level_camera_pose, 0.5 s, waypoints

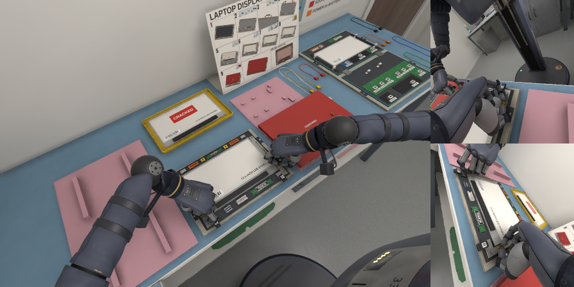R 166 633 359, -5 100 1, -96 -5 29, 0, tips 17 35 106, 19 56 108, 6 44 64, -10 41 58, -22 41 52. L -65 633 204, 6 100 -1, -97 6 23, 0, tips 17 -35 106, 24 -56 108, 6 -44 64, -10 -41 57, -22 -41 52. Base. Camera 634, -4 82 58, 100 5 0
R541658340495600501404495529000t500500500i500500500m500500500r500500500l500500500 L484658301506600499403506523000t500500500i500500500m500500500r500500500l500500500 B500500500

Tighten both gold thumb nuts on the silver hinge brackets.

R541658339495600504420494560000t503512494i502490494m500501499r500501499l500501499 L484658301505600497416506554000t504490495i497509494m500499499r500498499l500498499
